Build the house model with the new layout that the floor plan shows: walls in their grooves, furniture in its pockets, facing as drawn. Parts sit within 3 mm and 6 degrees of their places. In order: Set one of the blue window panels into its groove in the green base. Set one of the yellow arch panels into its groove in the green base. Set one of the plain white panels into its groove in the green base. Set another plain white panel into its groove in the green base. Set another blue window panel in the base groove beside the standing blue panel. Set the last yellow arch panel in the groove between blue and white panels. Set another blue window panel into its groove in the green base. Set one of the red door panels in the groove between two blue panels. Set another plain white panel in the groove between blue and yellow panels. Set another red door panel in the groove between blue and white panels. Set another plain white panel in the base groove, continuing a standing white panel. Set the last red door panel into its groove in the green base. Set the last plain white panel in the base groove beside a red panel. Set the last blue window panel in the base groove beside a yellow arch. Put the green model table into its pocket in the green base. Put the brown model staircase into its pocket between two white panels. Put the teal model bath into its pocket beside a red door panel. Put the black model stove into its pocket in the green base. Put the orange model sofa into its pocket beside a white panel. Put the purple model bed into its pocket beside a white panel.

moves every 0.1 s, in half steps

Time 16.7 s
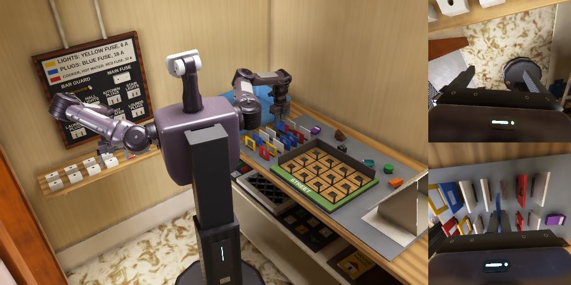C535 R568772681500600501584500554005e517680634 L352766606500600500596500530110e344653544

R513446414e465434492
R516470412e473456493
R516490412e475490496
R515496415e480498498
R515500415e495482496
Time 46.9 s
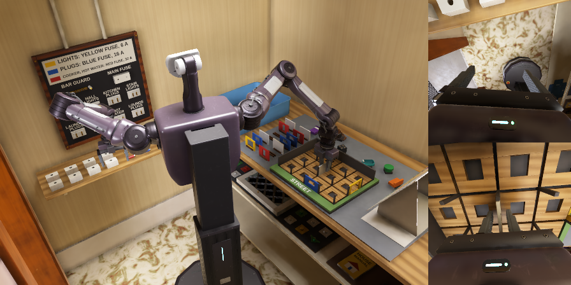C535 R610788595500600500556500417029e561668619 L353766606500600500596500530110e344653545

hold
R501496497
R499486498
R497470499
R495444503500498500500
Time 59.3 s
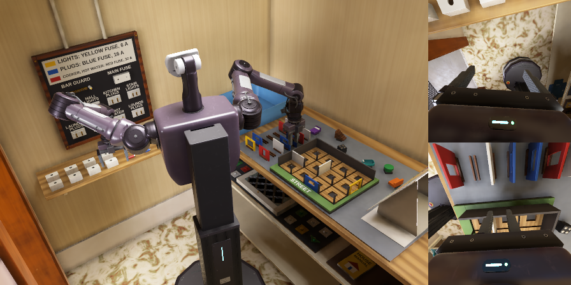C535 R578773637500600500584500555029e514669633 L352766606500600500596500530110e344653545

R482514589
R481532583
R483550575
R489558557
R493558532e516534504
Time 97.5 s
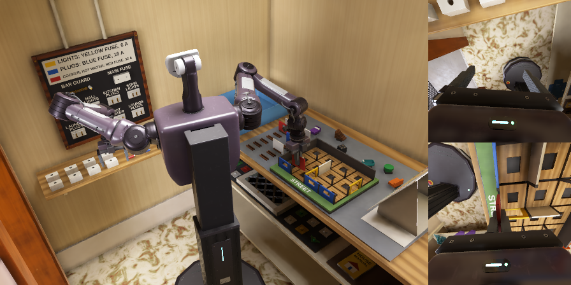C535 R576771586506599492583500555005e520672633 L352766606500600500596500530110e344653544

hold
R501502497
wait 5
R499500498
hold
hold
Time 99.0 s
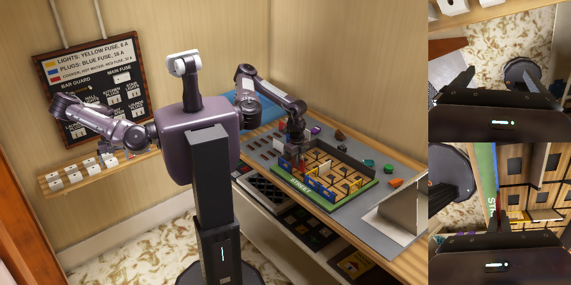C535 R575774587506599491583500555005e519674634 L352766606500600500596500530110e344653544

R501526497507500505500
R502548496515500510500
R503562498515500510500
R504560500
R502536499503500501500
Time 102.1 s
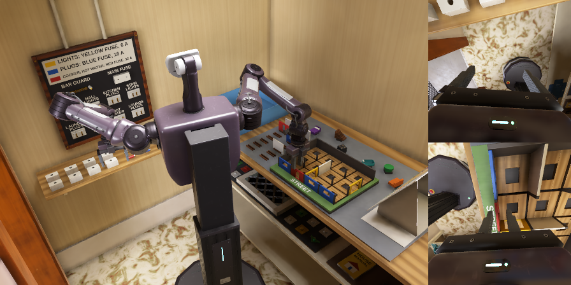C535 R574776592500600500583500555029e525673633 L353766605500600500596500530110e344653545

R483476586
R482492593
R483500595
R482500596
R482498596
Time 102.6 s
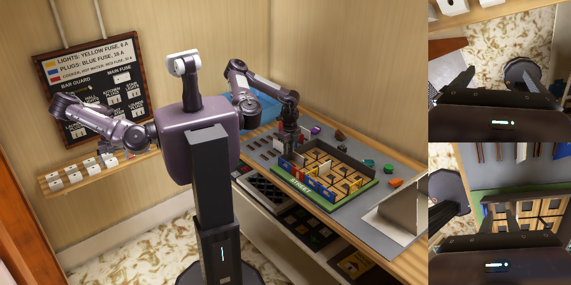C535 R569773618500600500583500555029e508666632 L352766606500600500596500530110e344653544

R482500593
R482506593
R481516594e495500499
R485536590
R486554580
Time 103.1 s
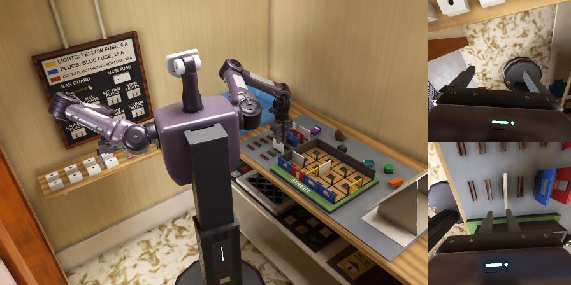C535 R564778645500600500583500555029e504667631 L352766606500600500596500530110e344653544

R490562554
R495558531
R499540510
R500520500
R501506497
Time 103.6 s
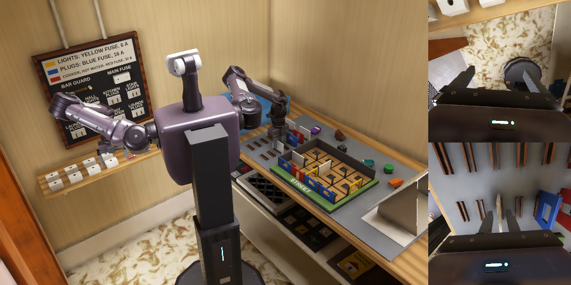C535 R562791654500600500584500555029e507676633 L353766606500600500596500530110e344653544

hold
hold
hold
hold
hold
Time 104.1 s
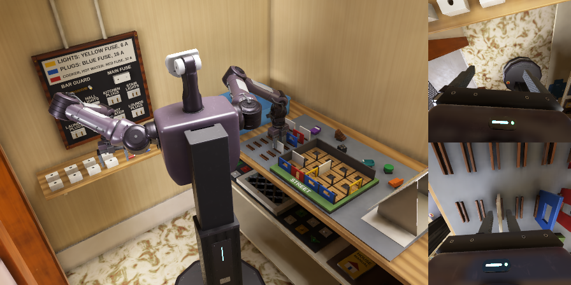C535 R562791654500600500583500555029e507676633 L352766606500600500596500530110e344653544

hold
R501500497500500500471
hold
hold
hold
hold
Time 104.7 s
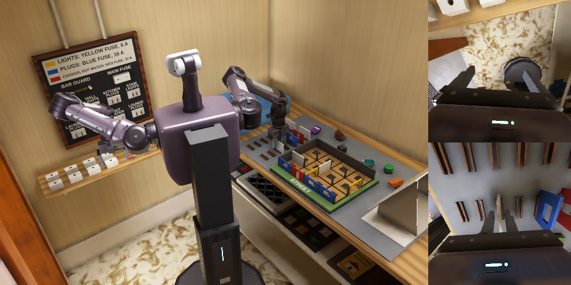C535 R562791654500600500583500555015e507676633 L352766606500600500596500530110e344653544

hold
R499498498
hold
hold
R501492497
R501484495
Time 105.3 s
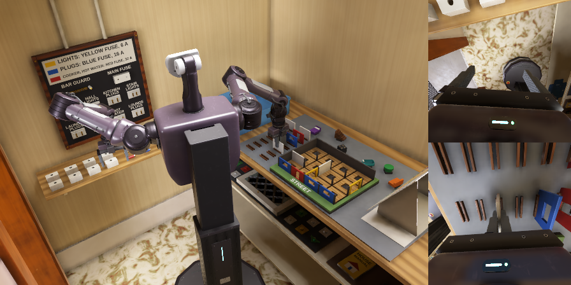C535 R562790653500600500583500555005e507675633 L352766606500600500596500530110e344653544

R505466485500504500500
R512444472500510500500
R522430457500518500500
R527424443500524500500e507446489
R532430435500526500500
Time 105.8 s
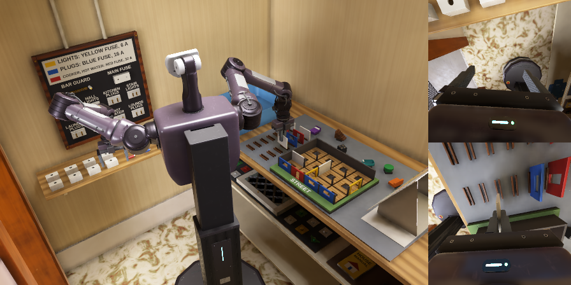C535 R567773643500600501591500542005e506665631 L352766606500600500596500530110e344653544

R534440432500526500500
R536462431498528501500
R534482432498528501500
R534494432500528500500
R534498432500528500500
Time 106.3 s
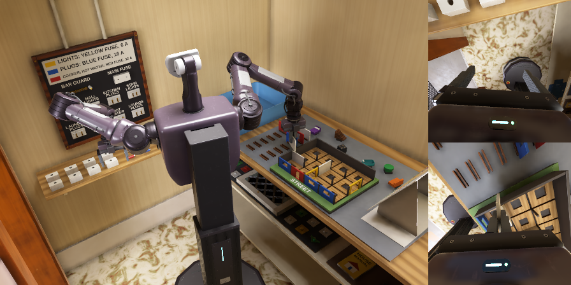C535 R577766624500600500599500516005e513659630 L352766606500600500596500530110e344653544

R534500432500528500500
R534500432500528500500
R534498432500528500500e549500497
R533498430500528500500e550496494
R533500430499528498500e552502493
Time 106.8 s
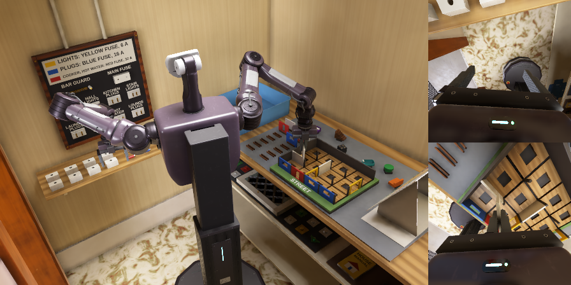C535 R586766605500600500599500489005e527659629 L352766606500600500596500530110e344653544

R533500430499528498500
R533500430500528500500
R533498433500528500500
R534498432500528500500
R534498432500526500500
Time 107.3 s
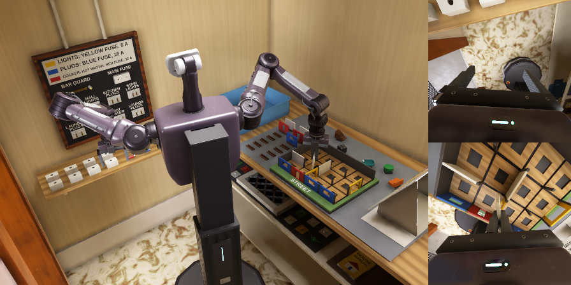C535 R596766587500600500593500462005e543660626 L353766606500600500596500530110e344653545

R533500430500528500500
R532500431500528500500
R532498431500528500500
R533498433498528501500
R534498432497528502500
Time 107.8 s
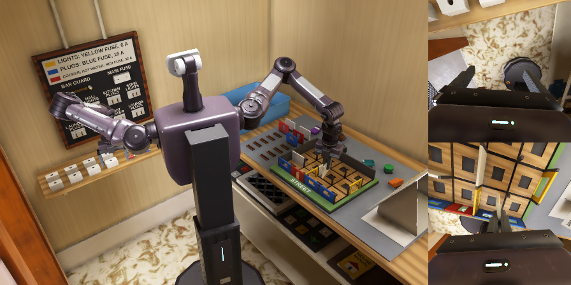C535 R605766568499600499579500439005e560664618 L353766606500600500596500530110e344653545

R533498430497528502500
R533498433497526502500
R533498433495526503500
R530496436496526505500
R526496446496522505500
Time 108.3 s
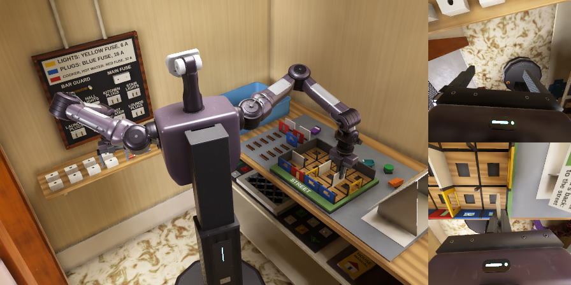C535 R614766550495600496561500421005e574668606 L353766606500600500596500530110e344653545

R519500461496516505500
R511502475498510504500
R505504488
R501508497498500501500
R499510498
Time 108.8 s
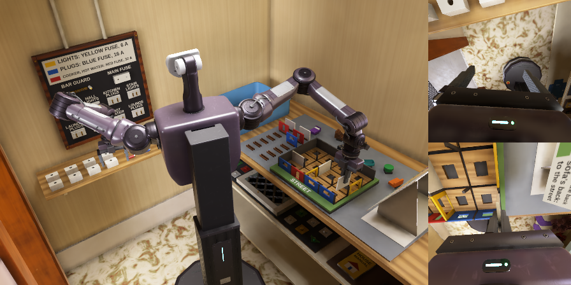C535 R617768546491599494556500417005e578671601 L353766606500600500596500530110e344653545

R499510498
R499508498
R499504498
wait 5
R498498497
hold
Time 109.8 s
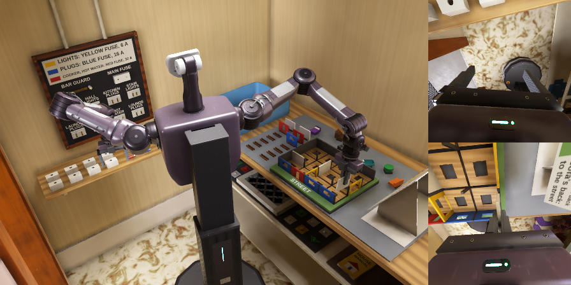C535 R616769546492599494556500417005e579671601 L353766606500600500596500530110e344653545

hold
R499506498
R500514500
R503510501
R504508500502500499500
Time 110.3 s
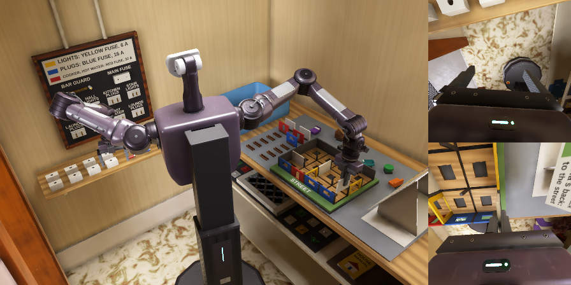C535 R617771546492599494556500417005e579671601 L353766606500600500596500530110e344653545

R498526497507500492500
R494548494510500485500
R496558493507500489500
R499558494503500494500
R500538496
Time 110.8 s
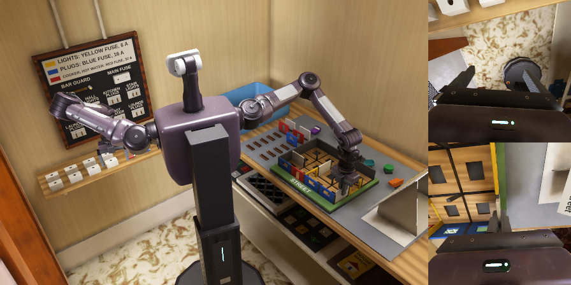C535 R616785545500600500556500417005e582674596 L353766606500600500596500530110e344653545

hold
R496500500
R495498503
R495498503
R495498503
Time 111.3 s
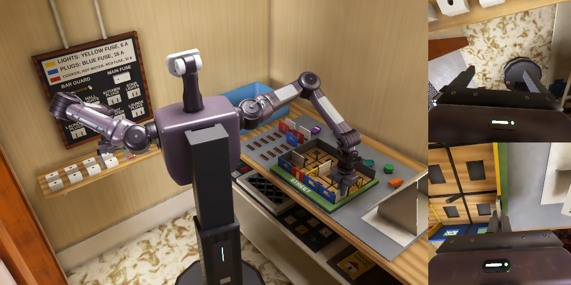C535 R616785546500600499556499417005e582674596 L353766606500600500596500530110e344653545

R497500502
R497502499
R501508495
R502514492
R504516491
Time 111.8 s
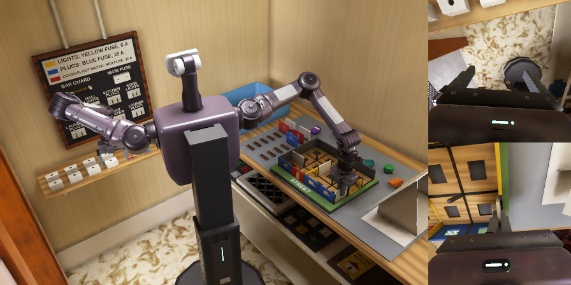C535 R616786546500600500556500417005e582674596 L352766606500600500596500530110e344653545

R502516492500500500500
hold
hold
R503498494
R503484494
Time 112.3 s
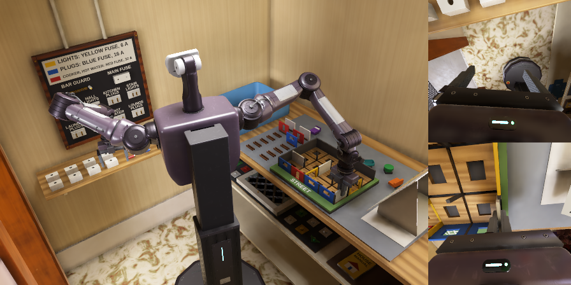C535 R616785546500600500556500417005e583674596 L353766606500600500596500530110e344653545

R501484495
R500494496
R500506496
R501512497
R499508498
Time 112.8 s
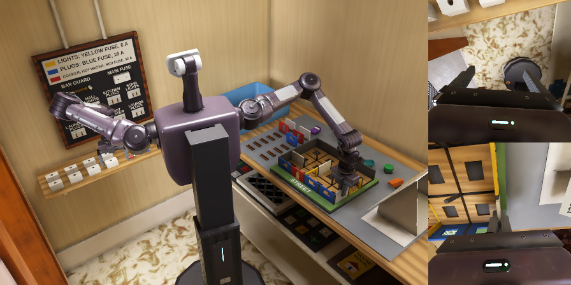C535 R616785545500600500556500417005e583674596 L353766606500600500596500530110e344653545

R497502499
R497498502
R496498505
R494500506
R493500504
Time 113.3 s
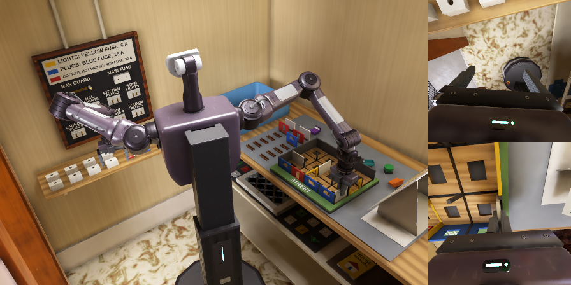C535 R615786547500600500556500417005e582674596 L353766606500600500596500530110e344653545

R497500502
hold
R501502497
R503504494
R504510491
R504514491
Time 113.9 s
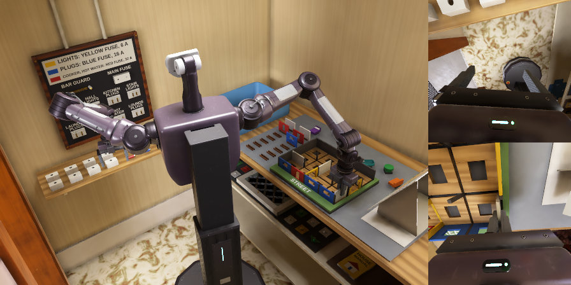C535 R616786547500600500556500417005e582674596 L352766606500600500596500530110e344653545

R502516492
hold
hold
R504512491499502498500
R506508490499504498500
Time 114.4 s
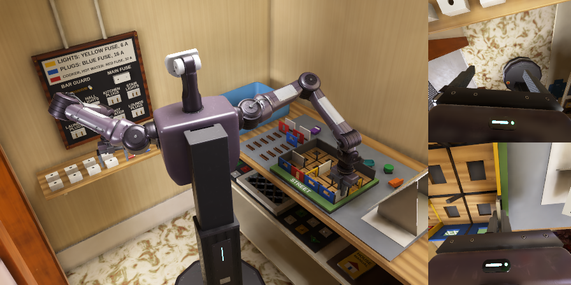C535 R616786546500600500555500417005e583674596 L352766606500600500596500530110e344653545

R506506490
R506504490
hold
hold
hold
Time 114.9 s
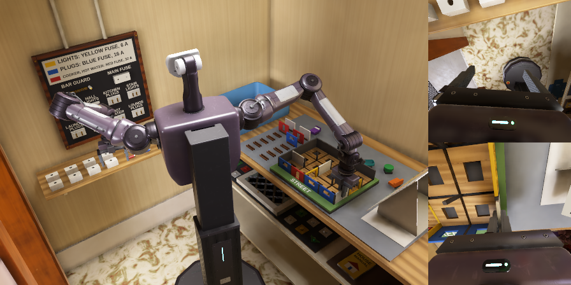C535 R616786545500600501555501416005e583675595 L353766606500600500596500530110e344653545

hold
R498502497497500499500
R496506500
R496506500500498500500
R497506499
hold
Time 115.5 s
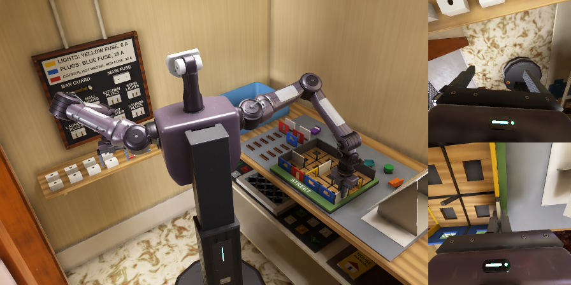C535 R616788545500600500555500417005e583675595 L353766606500600500596500530110e344653545

hold
hold
R497500499500500500524
hold
hold
hold
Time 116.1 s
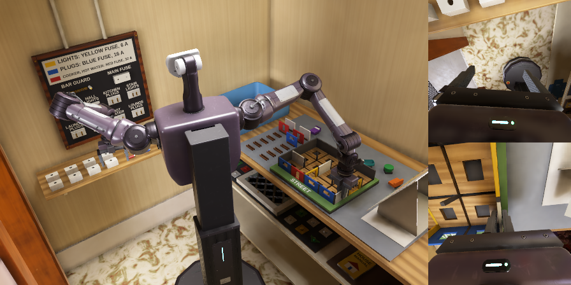C535 R616788546500600500555500417019e583675595 L353766606500600500596500530110e344653545

hold
hold
R498492497
R499482498
R498462501
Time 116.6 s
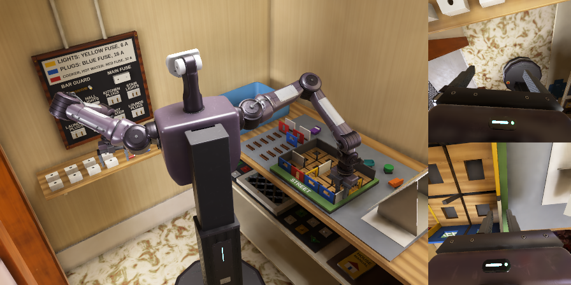C535 R616787546500600500555500417029e583674596 L353766606500600500596500530110e344653545

R499436505500498500500
R494434526502490499500
R488456551500480500500
R485478574501474502500
R485492590501468502500
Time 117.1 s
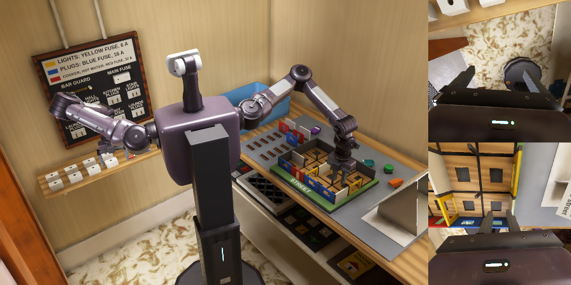C535 R614774557500600500566500425029e574668606 L353766606500600500596500530110e344653545

R484498597500466500500
R482500596500466500500
R482500596500464500500
R482498596500464500500
R481498599500466500500
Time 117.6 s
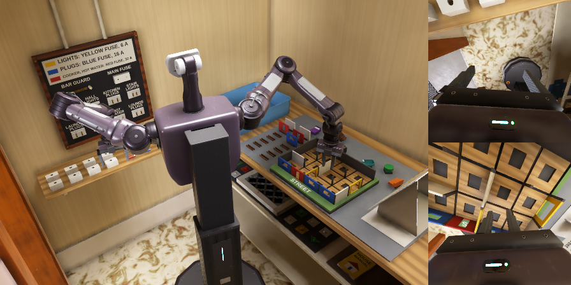C535 R609774585500600500587500451029e558662619 L353766606500600500596500530110e344653545

R481498599500466500500
R483498598502464499500
R483498598503464501500
R483500598501466502500
R483500598500466500500
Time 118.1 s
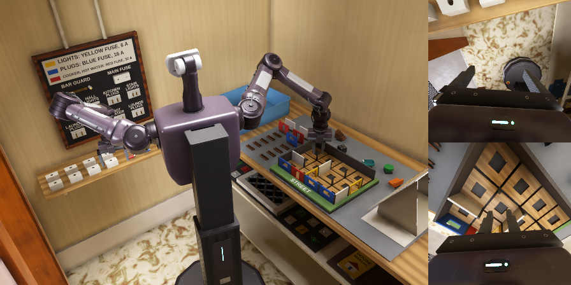C535 R604774613500600500599500483029e545661625 L353766606500600500596500530110e344653545

R482498596500466500500
R482498596500466500500
R483498598500464500500
R483498598502464499500e485506506
R483498598503466501500
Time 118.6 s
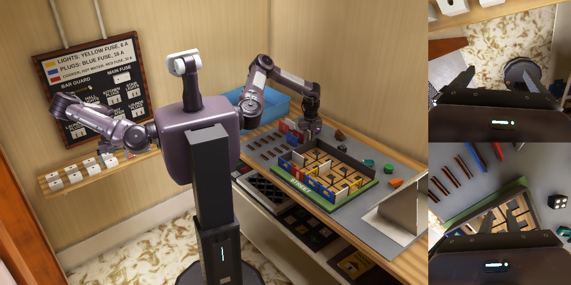C535 R599774641500600499598500518029e537663629 L353766606500600500596500530110e344653544

R483498598501466502500
R483504595500466500500
R483514595502466499500
R484532588502468499500
R487556570502474499500
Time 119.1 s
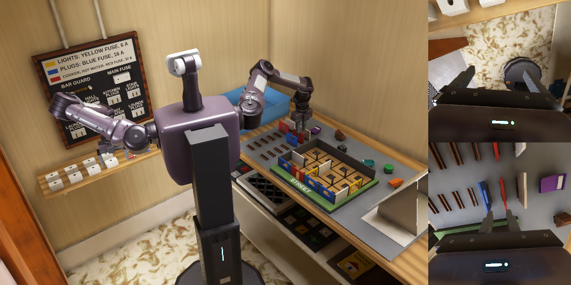C535 R594778668500600499587500548029e539671630 L352766606500600500596500530110e344653544

R493568543502484499500
R498566520503492501500
R499550505
R499528498
R498512497e501524502
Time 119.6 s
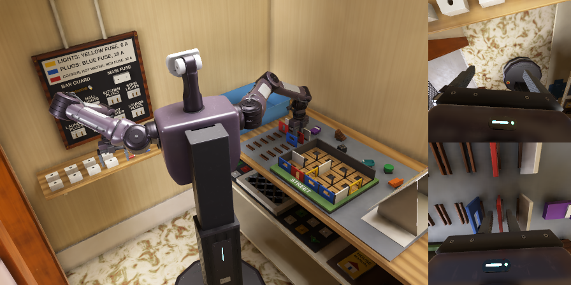C535 R593793674500600500583500555029e544685629 L353766606500600500596500530110e344653544

R498502497500500500500
hold
hold
hold
R501498497500500500471
hold
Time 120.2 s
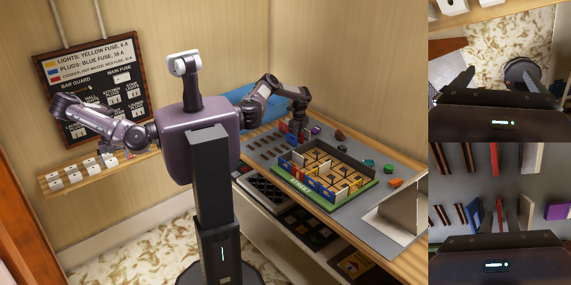C535 R593794674500600500583500556029e544687629 L353766606500600500596500530110e344653544

hold
hold
hold
hold
hold
hold
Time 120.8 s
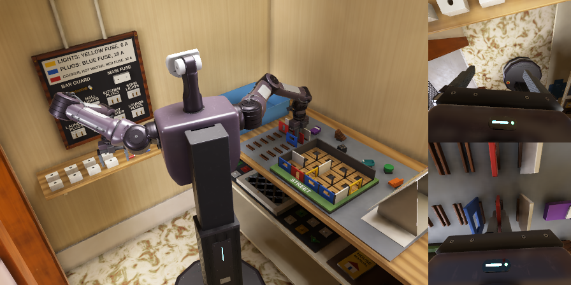C535 R593794675500600500583500555005e544687629 L353766606500600500596500530110e344653544

R497492495
R497480495500500500500
R494456490500504500500
R492426479500512500500
R492408466500520500500
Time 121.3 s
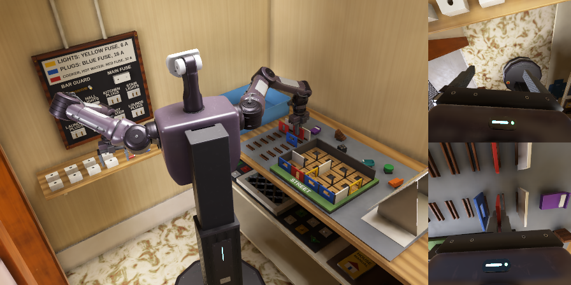C535 R592782672500600500587500550005e540679631 L353766606500600500596500530110e344653544

R491406452500528500500
R489428444500532500500
R489460442498536501500
R489484442497536499500e478462494
R489494442499536498500e479472496
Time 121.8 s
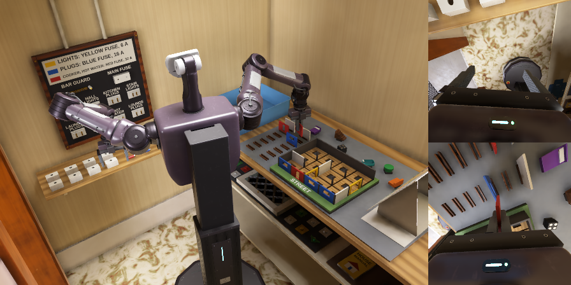C535 R589769657500600500598500520005e530662630 L353766606500600500596500530110e344653544

R488498440500536500500
R488498440500536500500
R489498442500534500500
R489498442500534500500
R488500440498536501500
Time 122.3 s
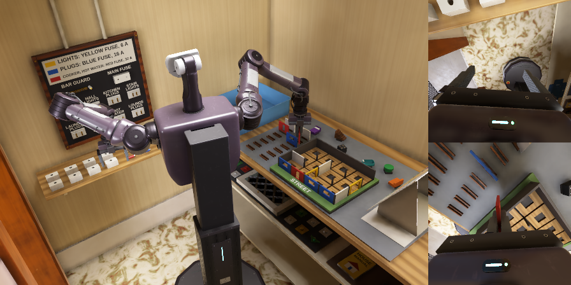C535 R586769640500600500599500485005e526657629 L353766606500600500596500530110e344653544

R489500442498536501500
R489498442500536500500
R489498442498536501500
R489498442497534502500
R489498442497534502500
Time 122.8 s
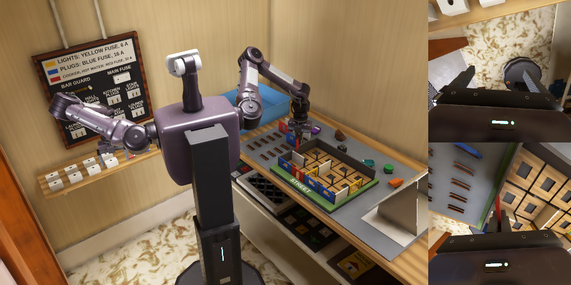C535 R583769624499600498588500453005e526653627 L352766606500600500596500530110e344653544

R489498442497536502500
R489498442495536503500e513484490
R488498440493536504500
R488498440494536506500
R491498445496532505500
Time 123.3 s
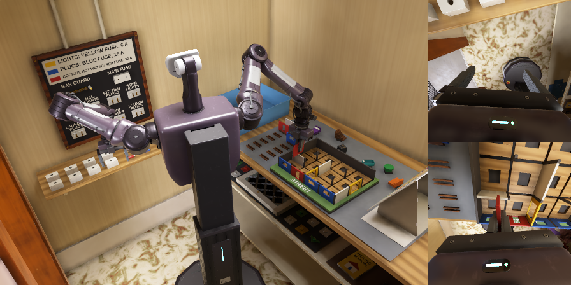C535 R580768608494600495566500425005e530649625 L352766606500600500596500530110e344653544

R493498451498528504500
R493500465498522504500
R497502479498512504500
R498508489498504501500
R500514496
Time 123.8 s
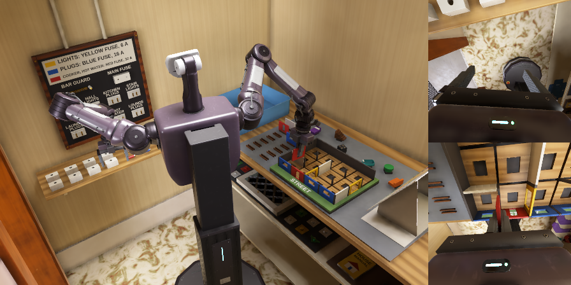C535 R579770602491599494555500417005e534649624 L353766606500600500596500530110e344653544

R499514498
R501508497
R501504497
hold
hold
R500498500
